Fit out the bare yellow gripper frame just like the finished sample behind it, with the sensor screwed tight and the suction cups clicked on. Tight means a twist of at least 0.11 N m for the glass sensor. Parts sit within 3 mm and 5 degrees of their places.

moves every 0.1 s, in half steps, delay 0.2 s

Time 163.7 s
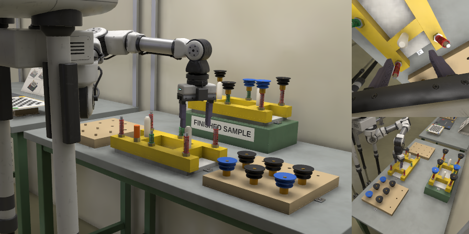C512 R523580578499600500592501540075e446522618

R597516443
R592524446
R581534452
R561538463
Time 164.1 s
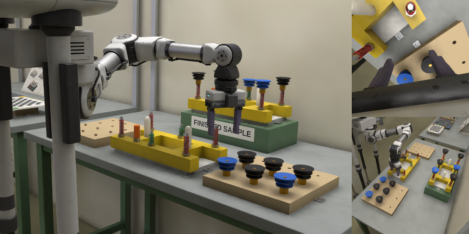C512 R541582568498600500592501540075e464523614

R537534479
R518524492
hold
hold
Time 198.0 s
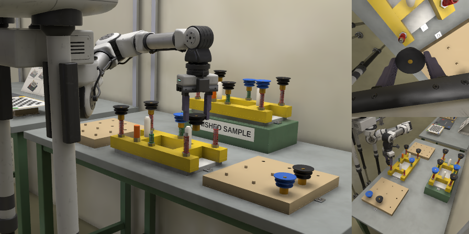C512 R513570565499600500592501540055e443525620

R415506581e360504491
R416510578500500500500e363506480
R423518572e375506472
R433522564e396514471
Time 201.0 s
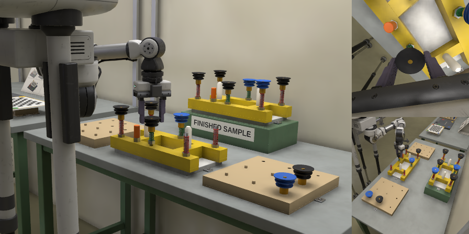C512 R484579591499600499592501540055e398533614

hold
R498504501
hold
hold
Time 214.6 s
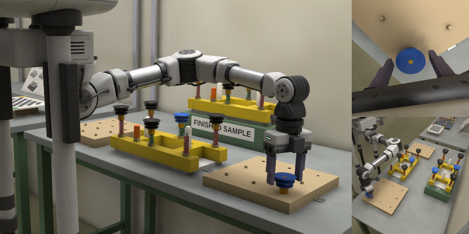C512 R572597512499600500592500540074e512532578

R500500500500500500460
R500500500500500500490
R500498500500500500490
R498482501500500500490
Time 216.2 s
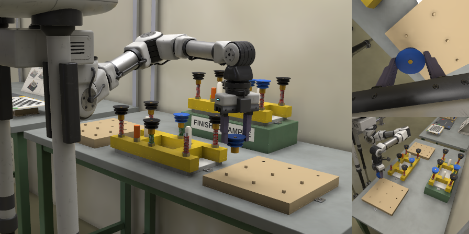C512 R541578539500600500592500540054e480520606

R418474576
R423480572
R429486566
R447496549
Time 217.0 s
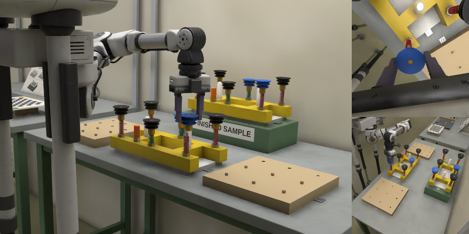C512 R512571565499600500592501540055e441523619

hold
R500504500
R500508500
R500512500
R500514500
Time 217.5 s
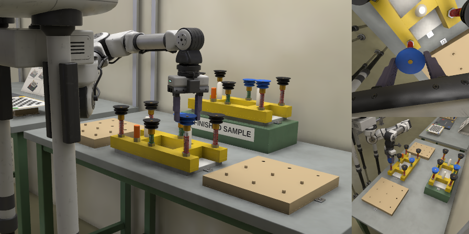C512 R511572565499600500592501540055e440523619

R500520500
R500526500
R500524500
R501526502
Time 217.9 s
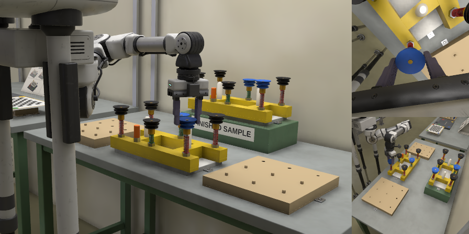C512 R511574565499600500592501540055e440524620

hold
hold
R500514500
R500502500
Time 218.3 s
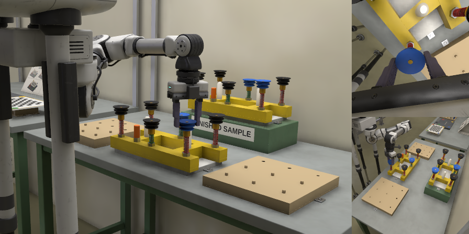C512 R511575565499600500592500540055e440525620

R500492500
R500486500
R498486501
hold
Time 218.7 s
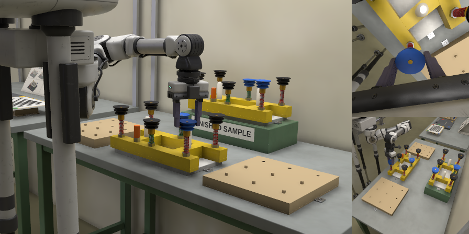C512 R511575565499600500592501540055e440525620

R500498500
hold
R500500500
R500508500
R500516500500500500512
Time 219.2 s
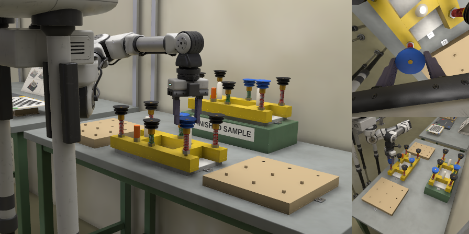C512 R511573565499600500592501540055e440524620

R500512500
R500504500
hold
hold
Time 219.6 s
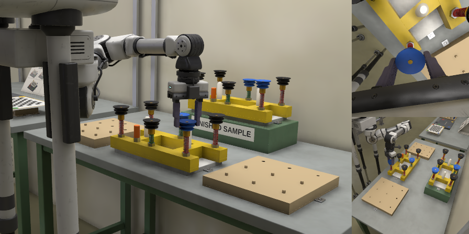C512 R511575566499600500592501540055e440525620

hold
R500498500
R500484500
R499468498500500500517
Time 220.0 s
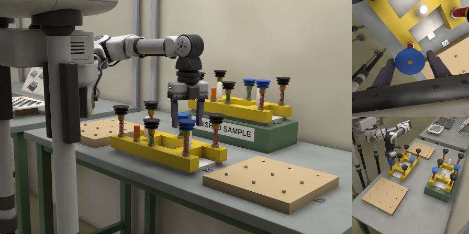C512 R511576566499600500592501540067e440525620

R499456490
R498452475
R496444457
R496438442
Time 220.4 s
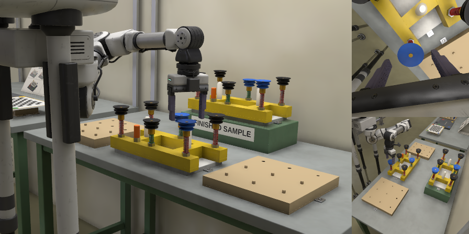C512 R511569564499600500592501540084e440522619

R494440439
R494448445
R495462460
R498476473
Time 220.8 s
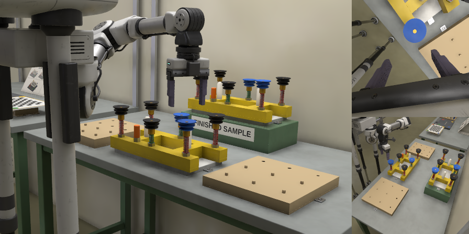C512 R510555551499600501592501540084e447511614

R499490485
hold
hold
hold
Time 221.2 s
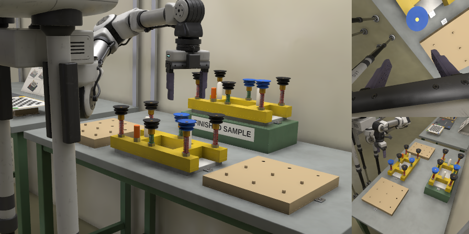C512 R510552548499600501592501540084e449509612

hold
hold
hold
hold
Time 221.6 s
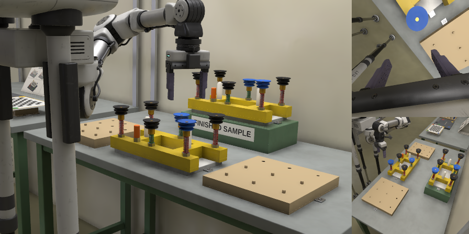C512 R510552548499600500592501540084e449509612

hold
hold
hold
hold
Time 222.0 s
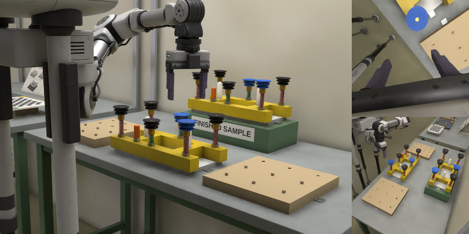C512 R510552548499600500592501540084e449509612

done
